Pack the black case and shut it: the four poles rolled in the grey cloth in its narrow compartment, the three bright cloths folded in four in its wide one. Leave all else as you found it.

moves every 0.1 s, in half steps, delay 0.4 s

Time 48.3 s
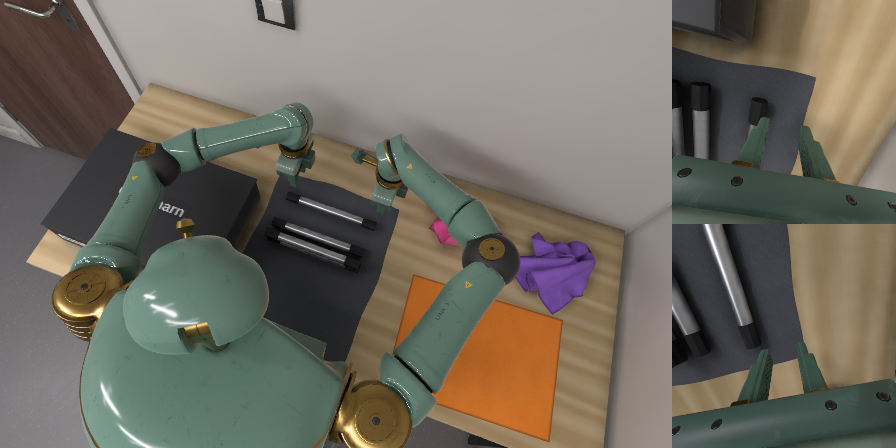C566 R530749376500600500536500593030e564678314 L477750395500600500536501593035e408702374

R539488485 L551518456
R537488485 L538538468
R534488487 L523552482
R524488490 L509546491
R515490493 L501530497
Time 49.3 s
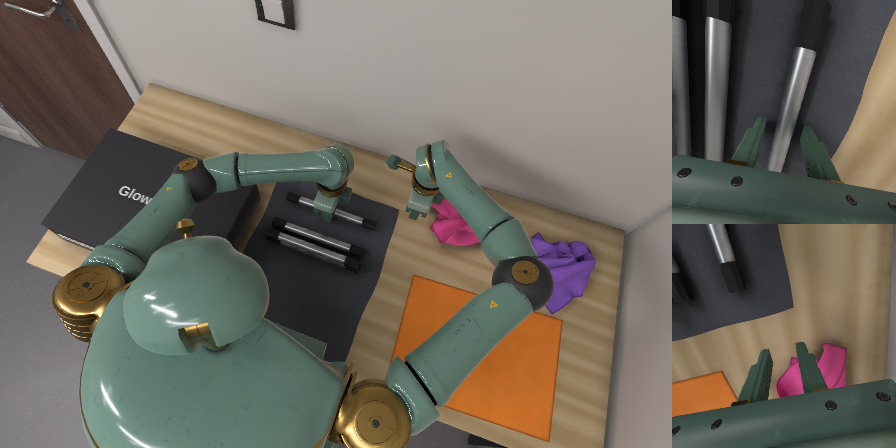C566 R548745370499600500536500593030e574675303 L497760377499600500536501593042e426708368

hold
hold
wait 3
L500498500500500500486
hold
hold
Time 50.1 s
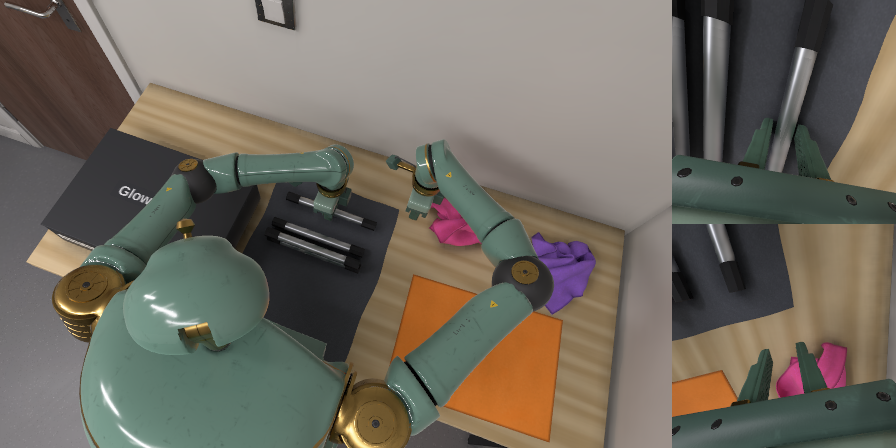C566 R548745370500600500536500593030e574675303 L497761377499600500536501593028e426708368

hold
L499500498500500500490
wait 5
L499490498
L499478498
L497462499
L496448495
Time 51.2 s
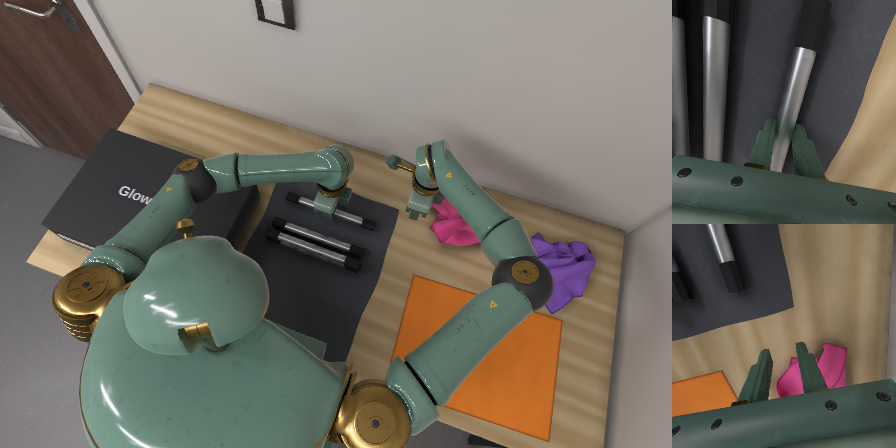C566 R548745370500600500536500593030e574675303 L497761377499600500536501593021e426708368

L496446487
L490452478500500500500
L486464465
L483476455
L478488448e485496505
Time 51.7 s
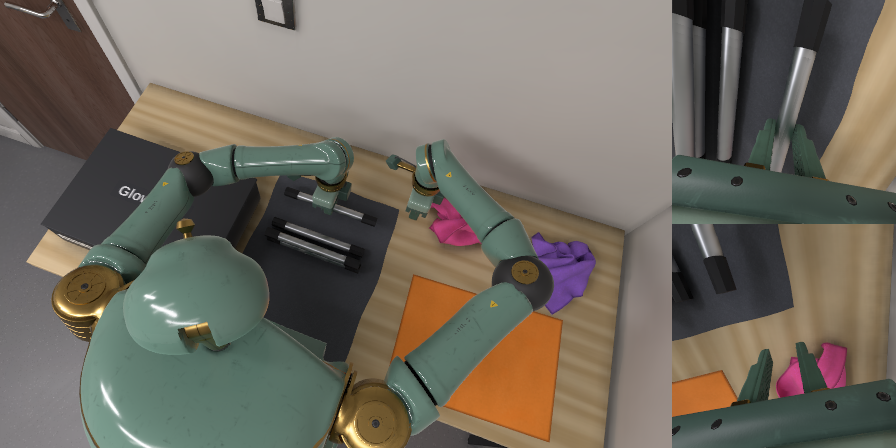C566 R548745370500600500536500593030e574675303 L496750376499600500536500593021e425701370

L478496446
L481504449
L484510459
L490516476
L496518489
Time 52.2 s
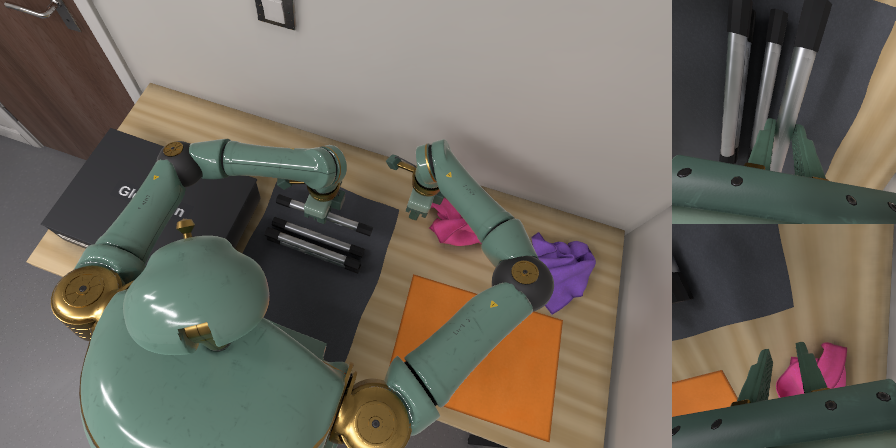C566 R548745370500600500536500593030e574675303 L492745365500600500536500593021e422698372

hold
L499502498
hold
hold
L500502500
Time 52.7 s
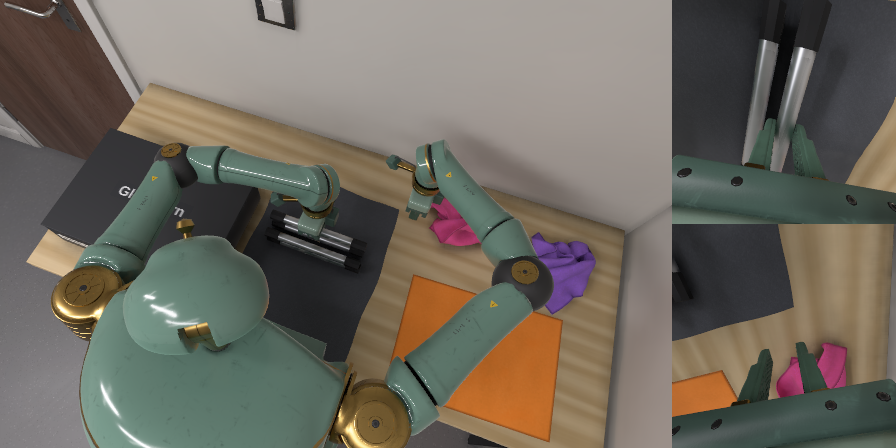C566 R548745370500600500536500593030e574675303 L490748358499600499536501593021e420699372

L500504500
L500508500
L501514502501500497500
L499516503
L499514503
L501510502
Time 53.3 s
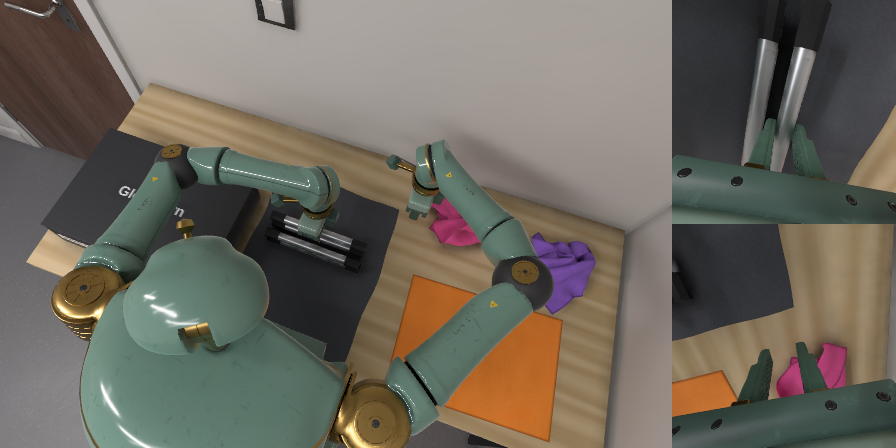C566 R548745370500600500536500593030e574675303 L490749358499600500536501593021e420700372

L500506500
L499502498
L499500498
hold
hold
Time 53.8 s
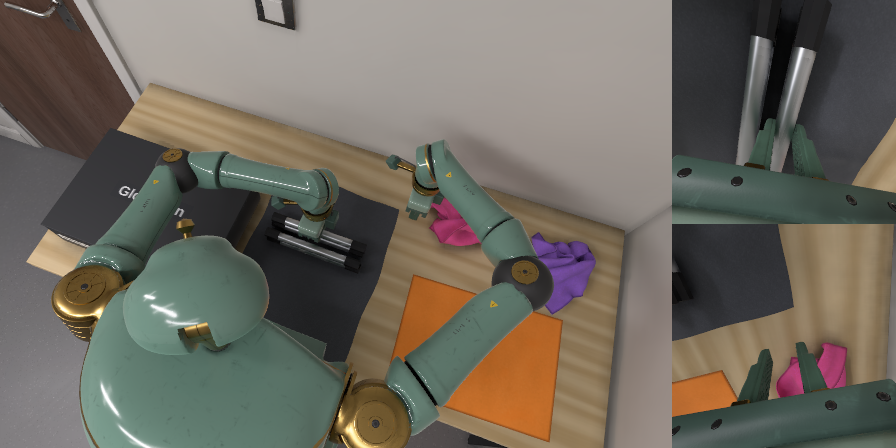C566 R548745370500600500536500593030e574675303 L490753359500600500536500593021e419703371

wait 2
L500500500
L500502500
L499504498
hold
L499502498
L500502500
L500504500
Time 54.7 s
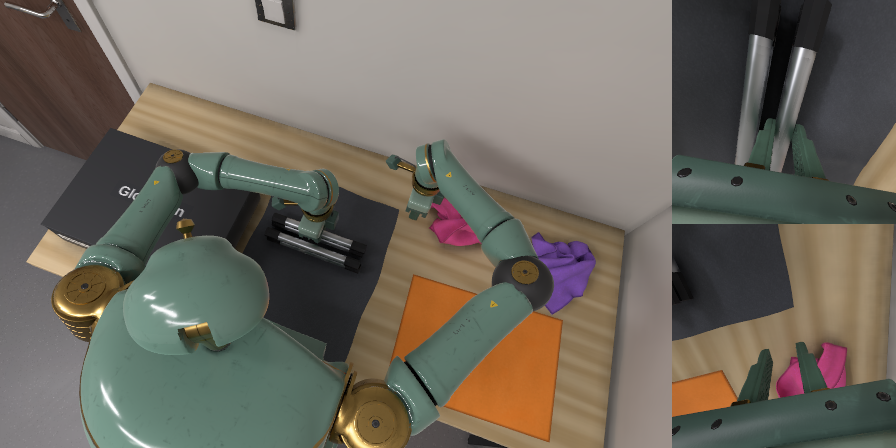C566 R548745370500600500536500593030e574675303 L490754359500600500536500593021e419704371

L499498498
hold
hold
hold
L500498500
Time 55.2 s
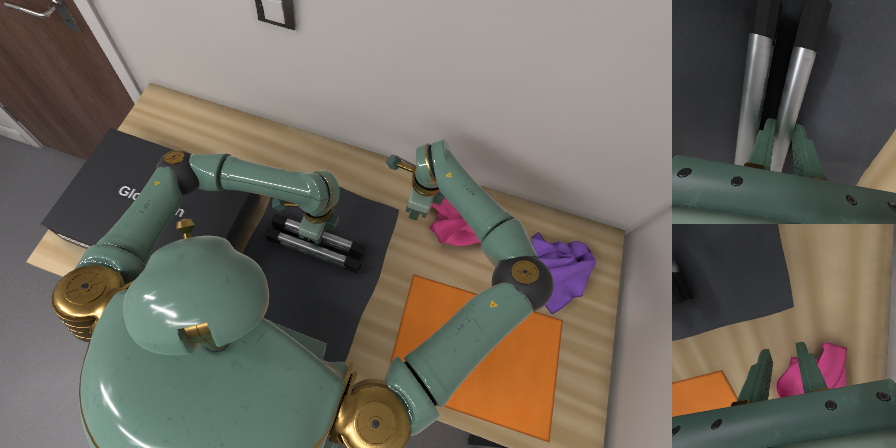C566 R548745370500600500536500593030e574675303 L490755359500600500536500593021e419705371

hold
L500498500500500500515
L499500498501500502504
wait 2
L500498500
hold
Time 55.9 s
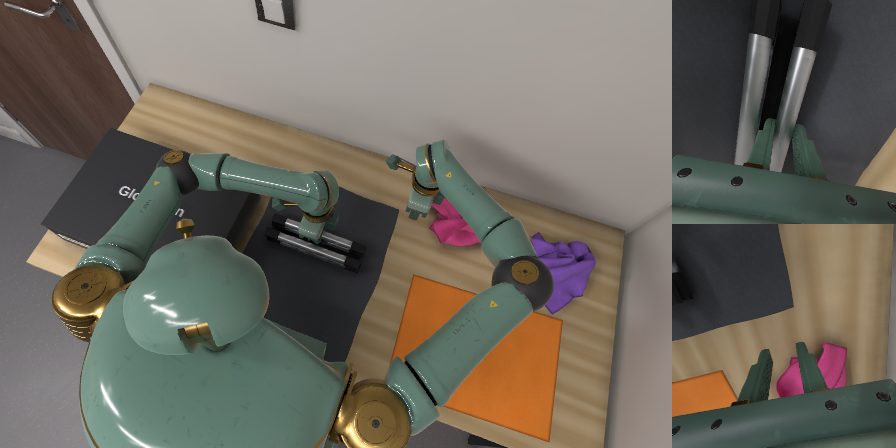C566 R548745370500600500536500593030e574675303 L490755359500600500536500593035e419705371

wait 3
L497498499
L497494499
L500490500
L500488500
L499484498
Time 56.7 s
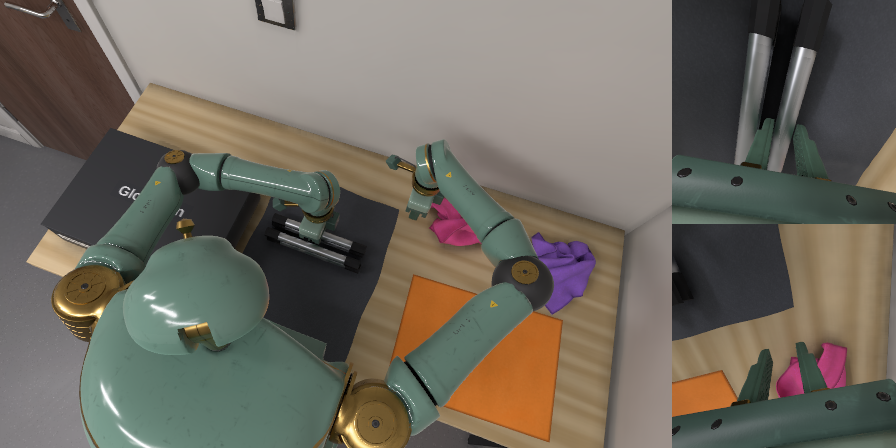C566 R548745370500600500536500593030e574675303 L490755359500600500536500593025e419704371

L499478498
L499472498
L499468498
L500474500
hold
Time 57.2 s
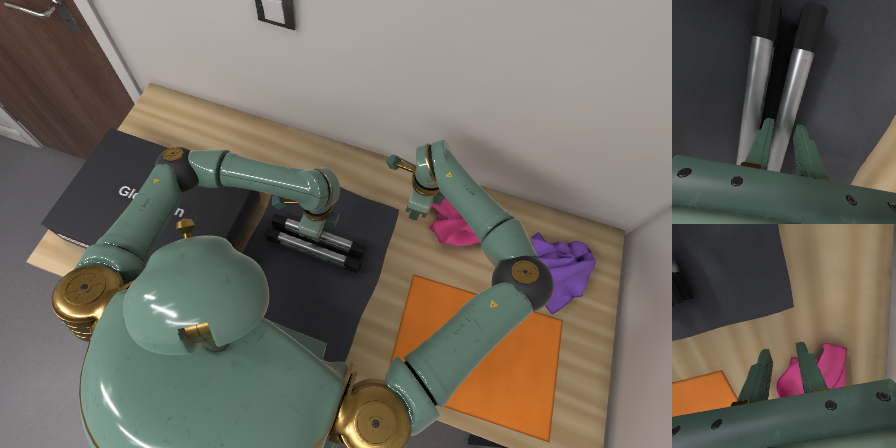C566 R548745370500600500536500593030e574675303 L490752359500600500536500593025e419702371

hold
L498500501
R492500501 L494498508
R485502505 L491496522
R472506510 L481494544
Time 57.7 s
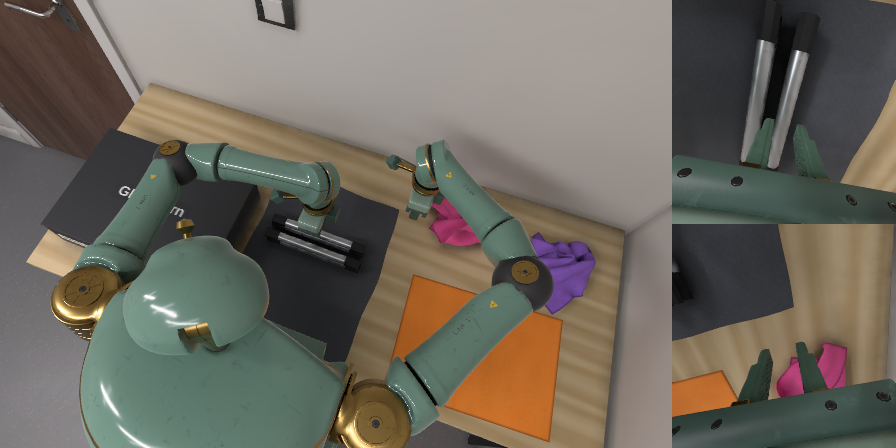C566 R548745370500600500536500593030e574675303 L490746359500600500536500593025e420697372

R460508513 L473494564500500500504
R451510518 L469498578
R449512519 L467504583
R451516517 L465510584e468522500
R456520515 L464516582
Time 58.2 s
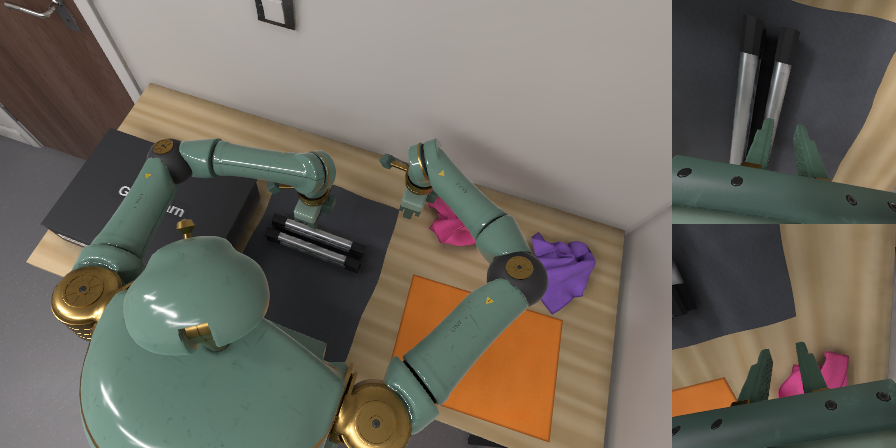C566 R542746372500600500536500593030e571676307 L486745368500600500536500593029e415697373

R466526511 L468524576
R475534508 L474530566
R487540504 L481544544
R494542500 L491554524
R499532498 L497548509
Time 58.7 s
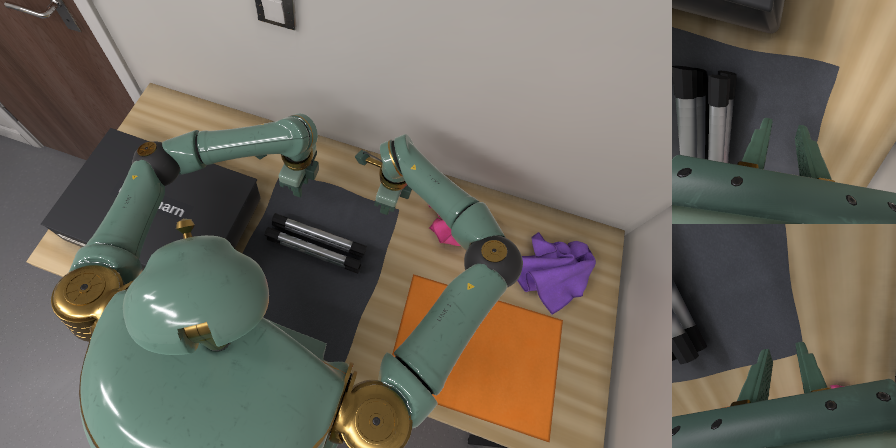C566 R530751376500600500536500593030e565678313 L477748389500600499536501593029e408701374

R501520497 L500530500
R499508498 L501514497
hold
hold
hold
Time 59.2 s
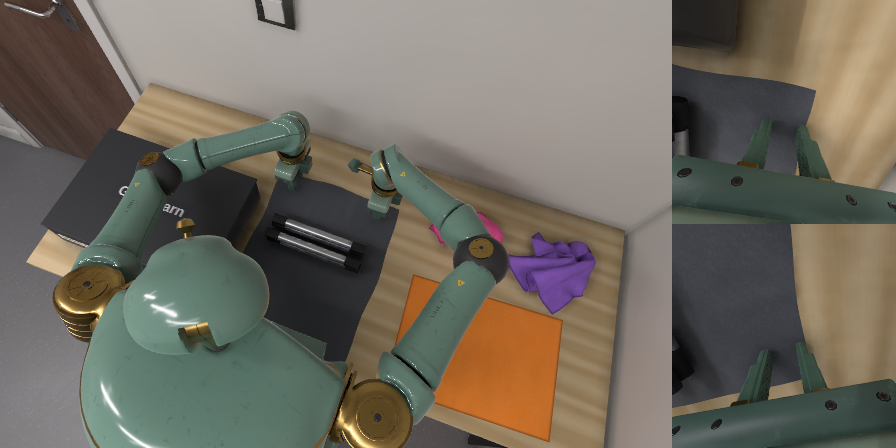C566 R528761377500600500536500593030e562685316 L474760398499600500536501593029e407708372

R500500500 L499500498
R500502500 L499502498
R499504498 L500504500
R499504498 L500504500
R499506498 L499506498
hold
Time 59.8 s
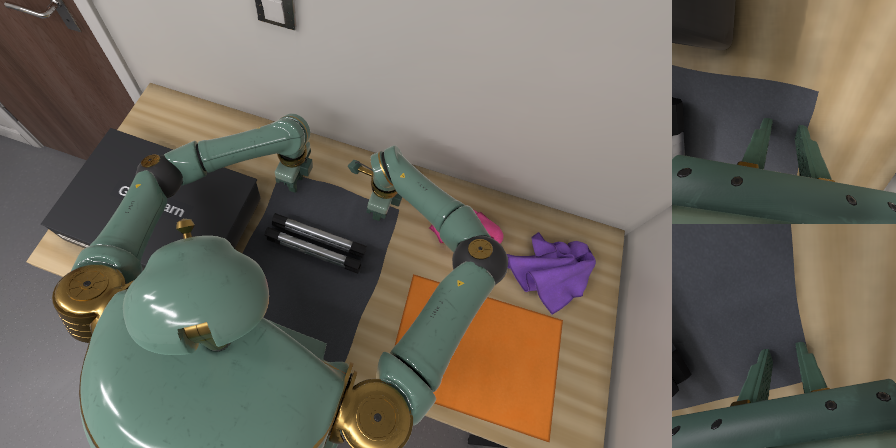C566 R528762377500600500536500593030e562686316 L474762397500600500536500593029e407710371

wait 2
R499506498500500500496 L499506498500500500496
R499504496 L499506496
R498504494500500500492 L498506494500498500494
R498506494 L498506494
R498504494500500500497 L496506495500500500497
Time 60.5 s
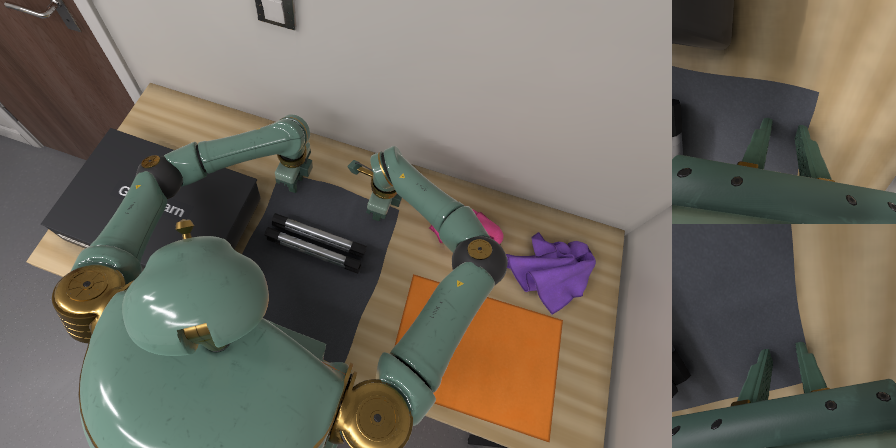C566 R528762377500600500536500593029e562686316 L474762398500600500536500593029e407710371

R498504494 L496506495
R498506494500500500495 L496506495500500500495
R500506494 L497506492
R500504494500500500497 L498506494500500500497
R498506494 L498506494
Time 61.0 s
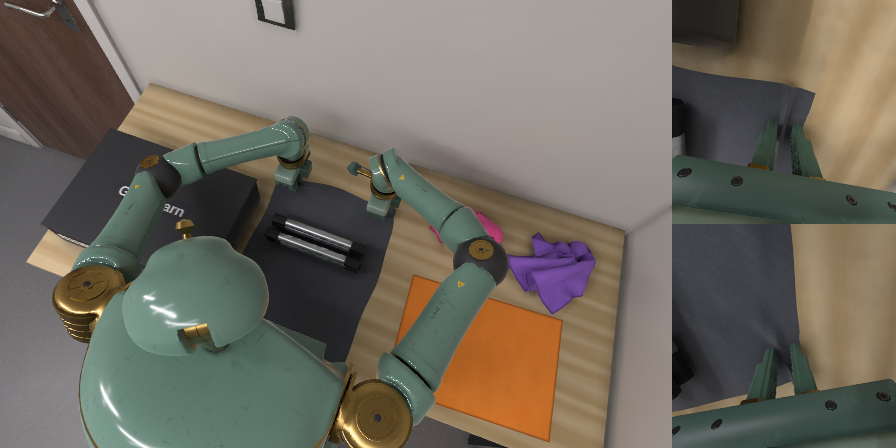C566 R527762376500600500536500593017e562686316 L474762397500600501535499593017e406710371

R498506494498500501497 L496506495498500501497
R497506492 L496506493
R498504494 L498506494
R498506494
L499508496
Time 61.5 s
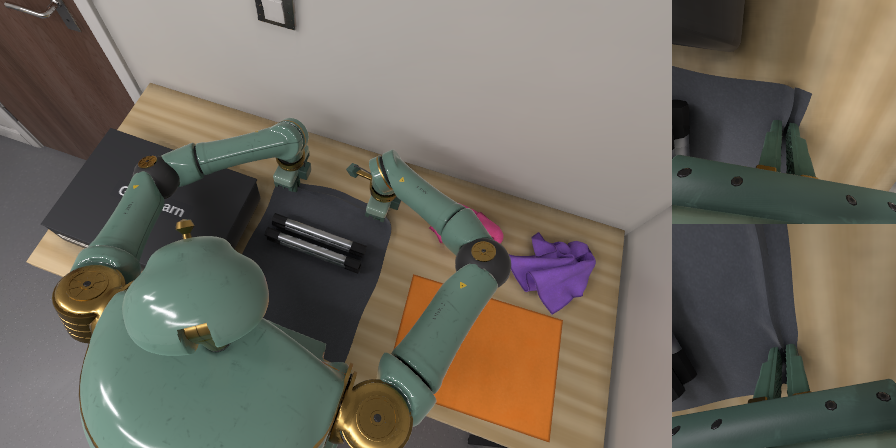C566 R527762375500600501536499593008e563686315 L473762396500600501536499593008e405710371

L499506496
hold
hold
hold
hold
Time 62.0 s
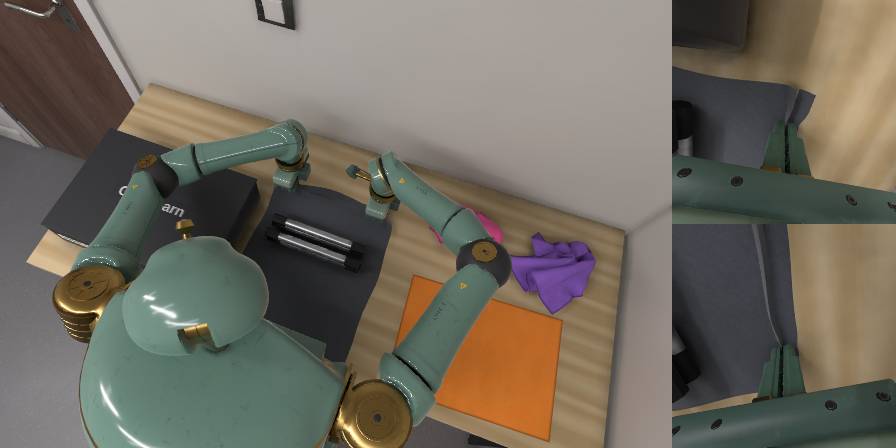C566 R526762374499600500536500593002e563686315 L473762395500600501536500593002e405710371

hold
L497508499
hold
hold
L499506498
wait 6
L497508499
hold
hold
L499506498
hold
hold
hold
hold
L497508499
hold
hold
L499506498
hold
hold
hold
L497508499
hold
hold
L499506498
hold
hold
L497508499
hold
hold
L499506498
hold
hold
L497508499
hold
hold
hold
hold
L499506498
hold
L497508499
hold
hold
R499502496500500500500 L499504496500500500500
R498496494502500499500 L496498495
R497486492503500497500 L496488493502500499500
R497476491503500497500 L497476491504500499500
R496470487504500499500 L496468489506500498500
R495468485506498498500 L496468489506500498500
R492470484509498495500 L493470485508498497500
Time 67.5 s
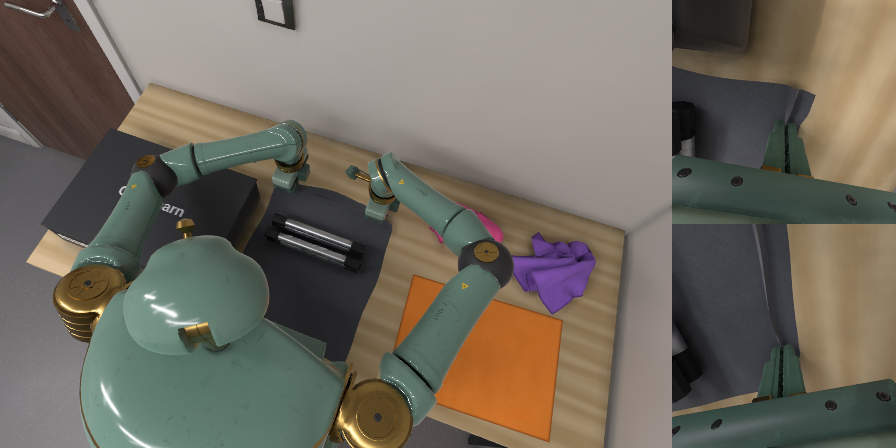C566 R526761373500600502536498593002e564684314 L472761394500600501536499593002e403710372

R492472482511500494500 L492470484509500497500
R491472480511500496500 L494472481511500496500
R493474479511500496500 L493474479511500494500
R494476481511500496500 L493476479511500494500
R492478484509500497500 L492478484509500497500
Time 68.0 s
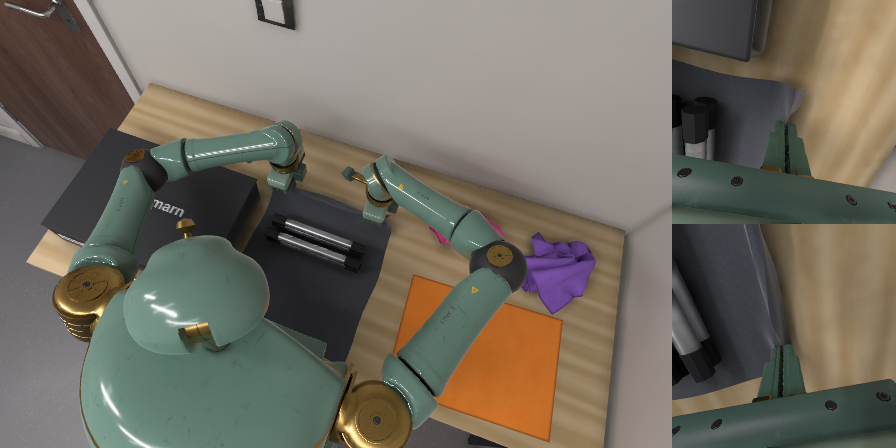C566 R525753369504600509535490593002e568679310 L471753390503600508535491593002e399706373

R494484487508500497500 L494484487508500497500
R497490492 L497490492504500499500
R499496496 L499496496
R499500498500500500500
hold
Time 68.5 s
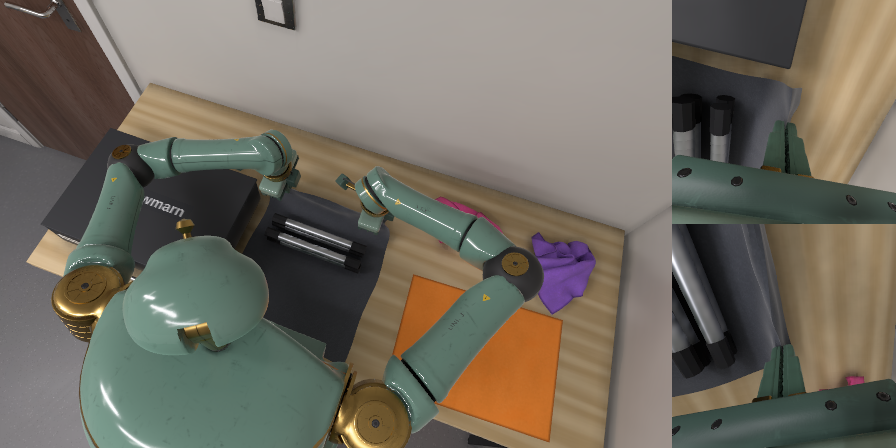C566 R523747365507598518535481592002e571675307 L470747386507598518535481592002e395703373

hold
hold
hold
hold
hold
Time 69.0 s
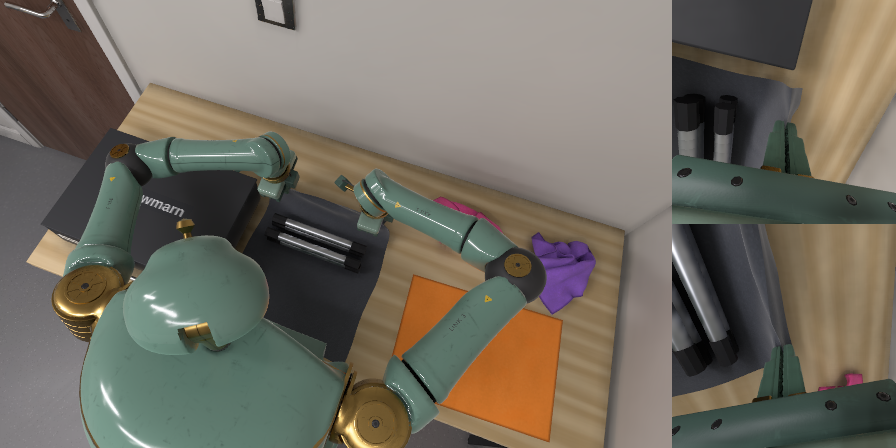C566 R523746364507598519535479592002e571675306 L469747385507598519535480592002e394702373

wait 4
R499500498 L499500498
Re496496501 Le501502496
Re494492500 L500500500e499498490
R500500500e493490498 Le500494487
Re491490499 L499502498e499492485
R499502498e491488497 Le498490482
Re489486497 Le497486480
Re489484497 Le499484479
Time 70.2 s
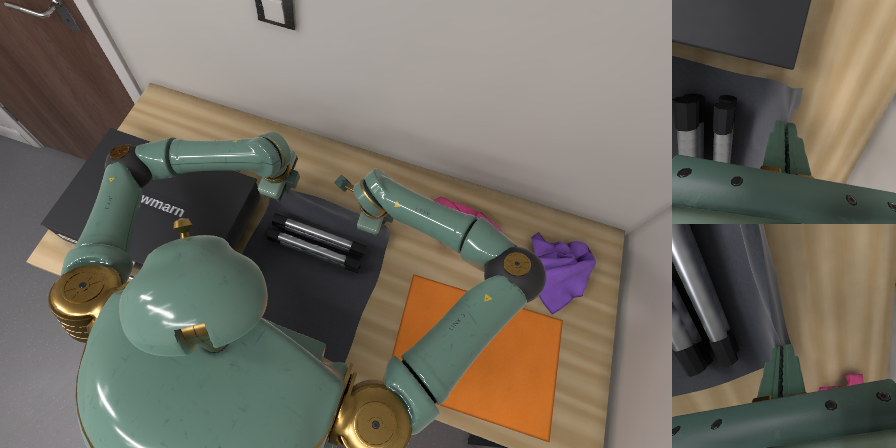C566 R523746364507598519535480592002e571674306 L469747386507598519535480592002e394702372

Re488484496 Le499484479
Re488484496 Le499482479
Re488484496 Le500482481
Re489484497 L499498498e501482483
R502498499e489486497 Le501484483
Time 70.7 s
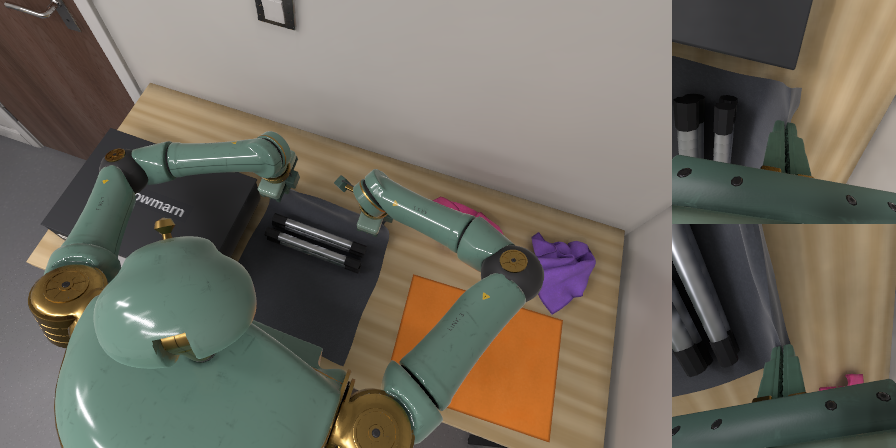C566 R523747364507598519535480592002e568670305 L469747385507598519535480592002e394699368

R502496499e491488497 Le501486485
Re493492498 L502496499502500499500e501488489
Le500490494
hold
hold
